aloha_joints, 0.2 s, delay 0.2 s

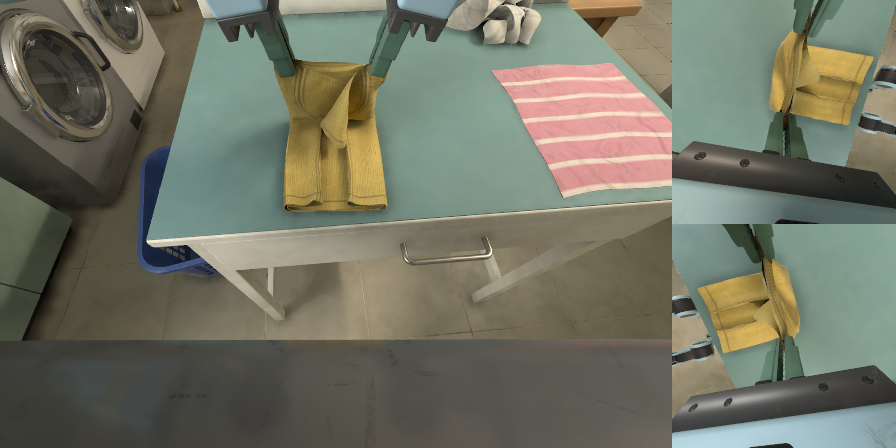R joints 144 26 -88 94 -79 84 -21, 552 -54 934, 17 21 -96, 98 0 18, 5. L joints 132 24 -71 95 90 -97 -21, 552 61 934, 18 -17 -97, -98 1 -18, 5. Torso joints 250. Base. Head 0 62. Camera 221 0 1131, 48 0 -88, 0 -100 0
[2.298, 0.423, -1.247, 1.652, 1.573, -1.698, -0.359, 0.04, 2.508, 0.456, -1.533, 1.648, -1.373, 1.460, -0.368, 0.05, 0.250, 0.000, 0.000, 0.000, -0.002, 1.079]

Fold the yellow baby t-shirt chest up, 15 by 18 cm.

[2.297, 0.422, -1.247, 1.648, 1.573, -1.698, -0.362, 0.06, 2.507, 0.455, -1.533, 1.644, -1.373, 1.460, -0.371, 0.06, 0.250, 0.003, 0.000, 0.000, -0.002, 1.079]
